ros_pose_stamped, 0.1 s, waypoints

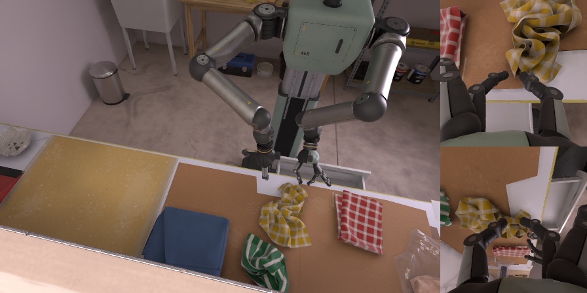R 514 -117 985, 8 21 -97, -100 2 -8, 21, tips 0 -20 145, 23 102 129, 0 18 146, -23 102 129. L 467 60 906, 72 6 -70, -7 -99 -15, 18, tips 0 19 144, 23 -99 132, 0 -16 146, -23 -102 130. Base. Camera 1163 -182 1979, -59 -13 -79, -22 98 1
right_pose: {position: {x: 0.5140, y: -0.1171, z: 0.9845}, orientation: {x: -0.699, y: 0.706, z: 0.044, w: 0.103}}
right_gripper: {position: 0.0210}
right_thumb: {thumb_x: 0.0000, thumb_y: -0.0203, thumb_z: 0.1447}
right_index: {index_x: 0.0230, index_y: 0.1021, index_z: 0.1295}
right_middle: {middle_x: 0.0000, middle_y: 0.0184, middle_z: 0.1461}
right_ring: {ring_x: -0.0230, ring_y: 0.1024, ring_z: 0.1294}
left_pose: {position: {x: 0.4671, y: 0.0596, z: 0.9057}, orientation: {x: -0.919, y: 0.059, z: -0.385, w: 0.056}}
left_gripper: {position: 0.0178}
left_thumb: {thumb_x: 0.0000, thumb_y: 0.0193, thumb_z: 0.1445}
left_index: {index_x: 0.0230, index_y: -0.0992, index_z: 0.1322}
left_middle: {middle_x: 0.0000, middle_y: -0.0162, middle_z: 0.1458}
left_ring: {ring_x: -0.0230, ring_y: -0.1018, ring_z: 0.1299}
base: {forward: 0.0000, left: 0.0000, turn_left: 0.000}

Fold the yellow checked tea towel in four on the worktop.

right_pose: {position: {x: 0.5138, y: -0.1165, z: 0.9847}, orientation: {x: -0.702, y: 0.703, z: 0.043, w: 0.101}}
right_gripper: {position: 0.0207}
right_thumb: {thumb_x: 0.0000, thumb_y: -0.0199, thumb_z: 0.1446}
right_index: {index_x: 0.0230, index_y: 0.1017, index_z: 0.1298}
right_middle: {middle_x: 0.0000, middle_y: 0.0186, middle_z: 0.1460}
left_pose: {position: {x: 0.4764, y: 0.0594, z: 0.8988}, orientation: {x: -0.919, y: 0.057, z: -0.385, w: 0.055}}
left_gripper: {position: 0.0197}
left_thumb: {thumb_x: 0.0000, thumb_y: 0.0196, thumb_z: 0.1456}
left_index: {index_x: 0.0230, index_y: -0.1026, index_z: 0.1294}
left_middle: {middle_x: 0.0000, middle_y: -0.0183, middle_z: 0.1467}
left_ring: {ring_x: -0.0230, ring_y: -0.1017, ring_z: 0.1300}
base: {forward: 0.0000, left: 0.0006, turn_left: 0.000}
